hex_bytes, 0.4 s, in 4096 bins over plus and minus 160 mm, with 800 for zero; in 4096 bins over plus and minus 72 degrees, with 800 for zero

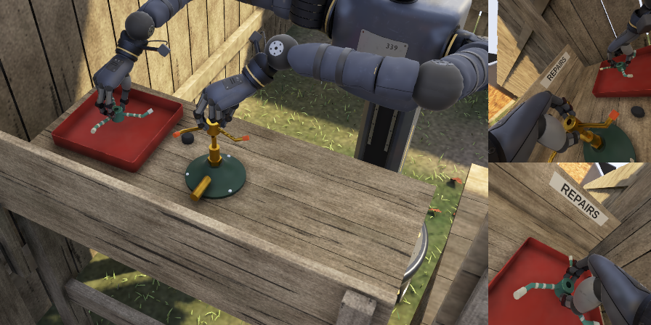R -326 910 1094, -9 98 -17, -59 -19 -79, 25, tips 15 26 124, 24 66 126, 6 65 125, -10 43 56, -22 42 51. L -64 805 925, -22 97 -7, 93 23 29, 26, tips 15 -25 124, 24 -66 125, 6 -66 125, -10 -43 56, -22 -41 51. Camera 980, 0 71 70, 100 -1 0

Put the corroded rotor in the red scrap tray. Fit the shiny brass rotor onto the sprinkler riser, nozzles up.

7F27F485A800800800E55800800800800800800800800800800800800800800800802814878800800800E35800800800800800800800800800800800800800800800
